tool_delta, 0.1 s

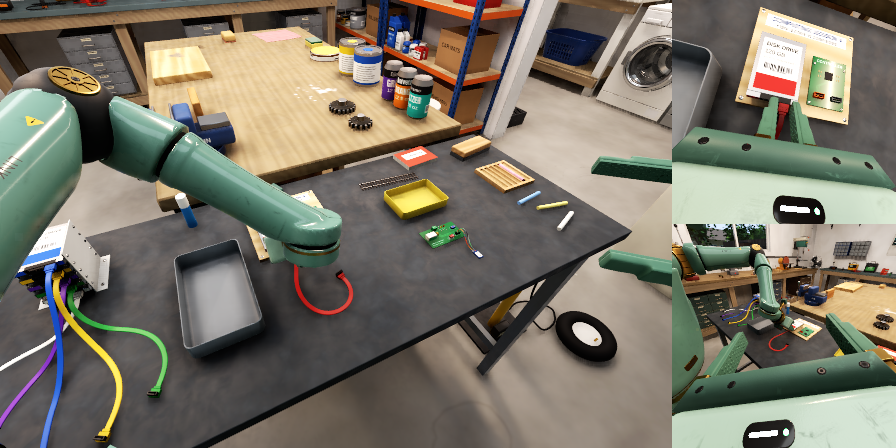R 280 205 236, -93 7 36, 33 -25 91, 110. L -90 456 423, -28 73 62, 90 -2 43, 18. Camera 490, 0 69 72, 100 0 0

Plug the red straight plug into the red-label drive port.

R500500499500500500500 L499500498500499500511
